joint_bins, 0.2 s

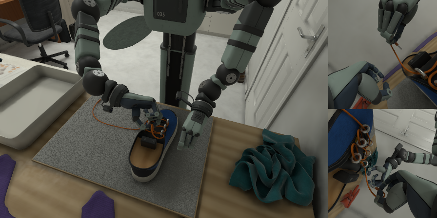R joints 90 7 54 50 -24 -40 -144, 633 112 179, 61 65 -45, -69 72 10, 0, tips 14 30 90, 16 44 91, 6 37 58, -8 35 51. L joints 115 19 8 101 -23 49 -31, 632 190 120, 54 -17 -83, -84 0 -55, 7, tips 15 -25 91, 15 -54 92, 5 -36 62, -8 -34 55. Torso joints 742. Base. Camera 939 224 582, -68 -19 -71, -30 95 3

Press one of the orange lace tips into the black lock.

120 120 124 109 124 116 118 0 128 128 128 128 128 128 128 128 128 128 128 128 126 126 131 127 131 130 129 22 128 128 128 128 128 128 128 128 128 128 128 128 128 128 128 128
